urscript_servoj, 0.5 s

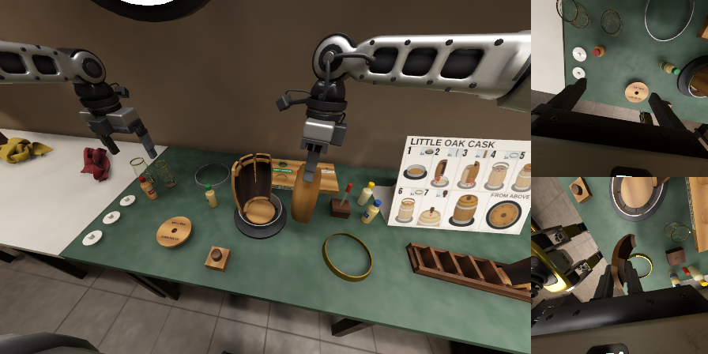R joints 106 19 -100 86 -62 90 -12, 421 -37 284, -21 4 -98, 95 -22 -21, 20. L joints -48 123 31 78 117 -75 7, 470 451 252, 0 0 -100, 0 -100 0, 110. Torso joints 469. Base. Camera 122 13 546, 72 12 -69, 16 -99 0
servoj([1.8581, 0.3242, -1.7499, 1.4998, -1.0844, 1.5623, -0.2074]) # right
rq_move(208) # right
servoj([-0.8291, 2.1553, 0.5444, 1.3670, 2.0347, -1.3113, 0.1169]) # left
rq_move(0) # left
set_torso([0.469])
set_base([0.000, 0.000, 0.0000])

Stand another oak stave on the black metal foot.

servoj([1.8153, -0.1008, -1.7514, 1.0959, -1.0567, 1.4471, 0.2726]) # right
rq_move(255) # right
set_base([0.000, 0.000, 0.0002])
